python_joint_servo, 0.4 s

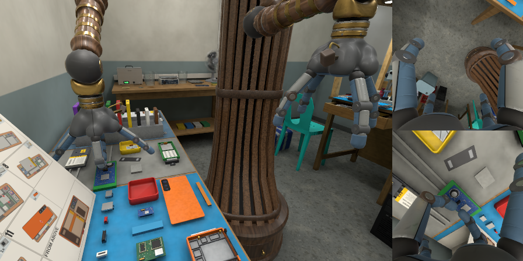R joints 76 68 -127 78 71 -52 -7, 531 -575 41, 0 0 -100, 92 39 0, 11, tips 0 -15 162, 146 0 158, 0 15 163, -144 0 159. L joints -80 46 89 99 -46 -97 74, 587 16 214, 0 0 -100, 0 -100 0, 195, tips 0 110 179, 110 0 179, 0 -110 179, -110 0 179. Torso joints 610. Base. Camera 1037 -287 362, -93 -1 -37, -2 100 2
right.servo_j([1.320, 1.181, -2.209, 1.361, 1.237, -0.900, -0.114])
right.gripper.move(0.011)
right.move_thumb(0.000, -0.015, 0.162)
right.move_index(0.146, 0.000, 0.158)
right.move_middle(0.000, 0.015, 0.163)
right.move_ring(-0.144, 0.000, 0.159)
left.servo_j([-1.390, 0.795, 1.547, 1.732, -0.802, -1.700, 1.291])
left.gripper.move(0.195)
left.move_thumb(0.000, 0.110, 0.179)
left.move_index(0.110, 0.000, 0.179)
left.move_middle(0.000, -0.110, 0.179)
left.move_ring(-0.110, 0.000, 0.179)
torso.move(0.610)
base.move(0.000, 0.000, 0.000)

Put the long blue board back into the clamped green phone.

right.servo_j([1.307, 1.149, -2.210, 1.316, 1.224, -0.888, -0.114])
right.move_ring(-0.146, 0.000, 0.158)
